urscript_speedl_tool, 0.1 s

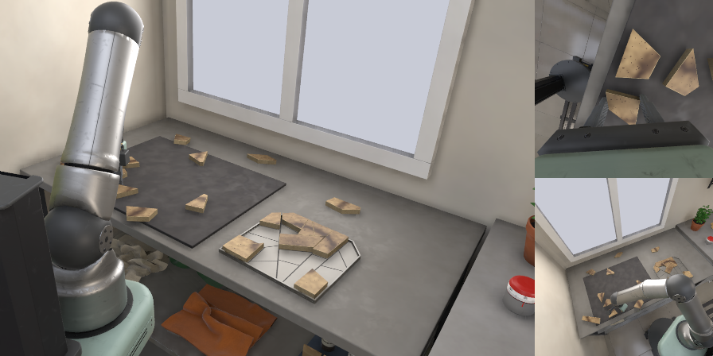R -381 655 1147, 0 100 0, 10 0 100, 56. Base. Camera 685, 3 46 89, 100 -6 0

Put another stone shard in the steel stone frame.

speedl(in_tool([-0.021, -0.006, -0.089, 0.00, -0.01, 0.08]), a=5)
rq_move(147)
set_base([0.000, 0.000, 0.00])
